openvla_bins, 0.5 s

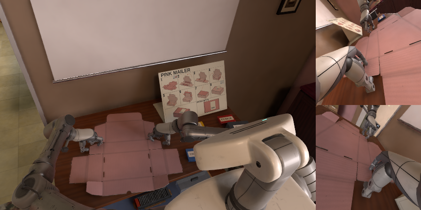R 1 196 1219, -20 70 69, -96 -29 2, 27, tips 15 21 122, 17 81 123, 6 47 80, -10 44 71. L -326 216 1174, 7 68 73, -87 39 -28, 26, tips 15 -21 122, 17 -80 124, 6 -47 80, -11 -43 71. Base. Camera 1745, 6 -73 -68

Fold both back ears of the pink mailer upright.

124 130 129 128 128 128 66 128 128 128 128 128 128 128 128 128 128 128 128 132 128 129 128 128 128 65 128 128 128 128 128 128 128 128 128 128 128 128 128 128 128
